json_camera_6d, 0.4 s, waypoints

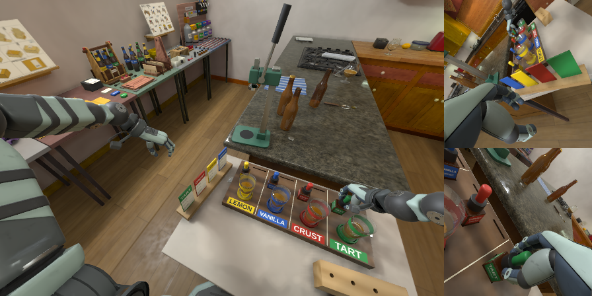R 442 194 583, -1 71 71, 17 -70 70, 22, tips 13 21 104, 20 56 105, 6 56 105, -9 36 47. L -224 21 614, 0 71 71, -99 9 -9, 37, tips 13 -15 104, 20 -64 105, 5 -64 105, -9 -34 55. Base. Camera 640, 0 -70 -71
{"right": {"position": [0.442, 0.194, 0.583], "rotation": [-0.985, -0.128, 0.117, 0.173, -0.696, 0.697], "gripper": 0.022, "thumb": [0.013, 0.021, 0.104], "index": [0.020, 0.056, 0.105], "middle": [0.006, 0.056, 0.105], "ring": [-0.009, 0.036, 0.047]}, "left": {"position": [-0.224, 0.021, 0.614], "rotation": [0.130, 0.703, -0.699, -0.992, 0.090, -0.094], "gripper": 0.037, "thumb": [0.013, -0.015, 0.104], "index": [0.020, -0.064, 0.105], "middle": [0.005, -0.064, 0.105], "ring": [-0.009, -0.034, 0.055]}, "base": [0.000, 0.000, 0.000]}

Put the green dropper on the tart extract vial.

{"right": {"position": [0.442, 0.194, 0.584], "rotation": [-0.574, -0.584, 0.574, 0.819, -0.409, 0.402], "gripper": 0.007, "thumb": [0.015, 0.036, 0.100], "index": [0.019, 0.048, 0.103], "middle": [0.005, 0.049, 0.103], "ring": [-0.009, 0.035, 0.047]}, "left": {"position": [-0.224, 0.021, 0.615], "rotation": [0.130, 0.703, -0.700, -0.992, 0.091, -0.093], "gripper": 0.037, "thumb": [0.013, -0.015, 0.104], "index": [0.019, -0.064, 0.106], "middle": [0.005, -0.063, 0.105], "ring": [-0.008, -0.034, 0.055]}, "base": [0.000, 0.000, 0.000]}
